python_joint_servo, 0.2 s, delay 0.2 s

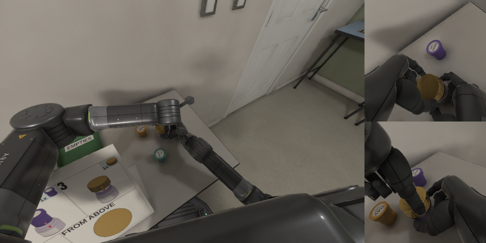R joints 2 16 -33 117 -6 -45 90, 439 -11 29, 36 77 -53, 91 -42 0, 33, tips 15 13 124, 15 78 125, 6 45 62, -10 43 56, -22 42 51. L joints 79 12 -94 103 43 -104 117, 444 0 67, 0 -1 -100, -89 -46 1, 34, tips 15 -12 125, 15 -78 125, 6 -45 62, -10 -42 56, -22 -42 51. Torso joints 287. Base. Camera 87 -16 568, 58 -13 -81, -21 -98 1
right.servo_j([0.040, 0.284, -0.582, 2.046, -0.103, -0.783, 1.575])
right.gripper.move(0.033)
right.move_thumb(0.015, 0.013, 0.124)
right.move_index(0.015, 0.078, 0.125)
right.move_middle(0.006, 0.045, 0.062)
right.move_ring(-0.010, 0.043, 0.056)
right.move_little(-0.022, 0.042, 0.051)
left.servo_j([1.374, 0.202, -1.642, 1.799, 0.749, -1.814, 2.042])
left.gripper.move(0.034)
left.move_thumb(0.015, -0.012, 0.125)
left.move_index(0.015, -0.078, 0.125)
left.move_middle(0.006, -0.045, 0.062)
left.move_ring(-0.010, -0.042, 0.056)
left.move_little(-0.022, -0.042, 0.051)
torso.move(0.287)
base.move(0.000, 0.000, 0.000)

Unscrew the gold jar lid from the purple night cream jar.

right.servo_j([0.041, 0.282, -0.582, 2.047, -0.107, -0.784, 1.574])
right.gripper.move(0.018)
right.move_thumb(0.014, 0.044, 0.117)
right.move_index(0.019, 0.048, 0.117)
left.servo_j([1.520, -0.008, -1.777, 1.474, 1.207, -1.945, 2.670])
left.gripper.move(0.020)
left.move_thumb(0.018, -0.035, 0.121)
left.move_index(0.017, -0.055, 0.120)
left.move_middle(0.006, -0.044, 0.063)
left.move_ring(-0.011, -0.043, 0.056)
torso.move(0.285)
